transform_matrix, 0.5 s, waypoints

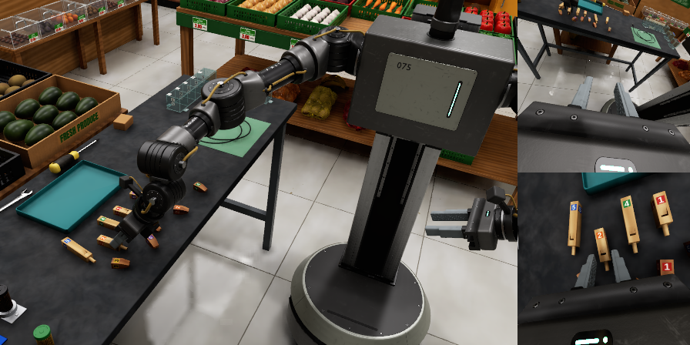R 670 -571 34, 13 -57 -81, -99 -5 -12, 28. L 473 102 214, -13 -87 -47, -99 10 7, 40. Camera 1297 1 843, -76 -28 -59, -39 92 7
right matrix: -0.023 -0.991 0.129 0.670 -0.823 -0.054 -0.566 -0.571 0.568 -0.119 -0.814 0.034; gripper: 0.028
left matrix: 0.016 -0.992 -0.127 0.473 -0.478 0.104 -0.872 0.102 0.878 0.074 -0.472 0.214; gripper: 0.040

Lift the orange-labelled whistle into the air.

right matrix: -0.019 -0.990 0.137 0.671 -0.826 -0.062 -0.561 -0.578 0.564 -0.123 -0.817 0.019
left matrix: 0.015 -0.992 -0.128 0.473 -0.477 0.105 -0.873 0.102 0.879 0.074 -0.472 0.214
